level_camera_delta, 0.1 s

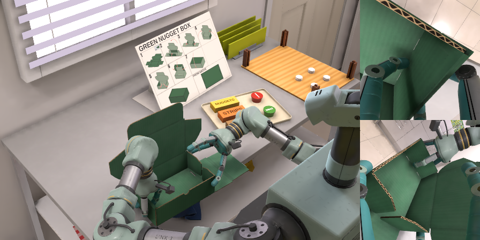R 56 1064 1100, -76 30 -57, -64 -48 60, 142, tips 0 -87 144, 69 40 147, -87 51 135. L -109 1135 974, -1 100 -1, 11 -1 -99, 36, tips 0 25 147, 25 -14 148, -21 -13 147. Base. Camera 1164, 0 63 78, 100 0 0

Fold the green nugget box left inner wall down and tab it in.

R500500500500500500500t500502501i499499500m505496504 L500496500501501499497t500499500i497501499m501500499 B500500500
